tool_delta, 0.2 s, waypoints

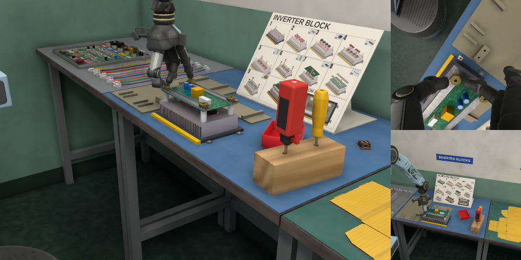R -89 364 1187, -1 100 0, 39 0 92, 27, tips 0 -26 159, 30 110 168, 0 24 161, -30 113 167. Base. Camera 457, 0 40 92, 100 0 0

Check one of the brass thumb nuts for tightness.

R500500500500500500499t500500499i500512491m500500500r500511491 B500500500
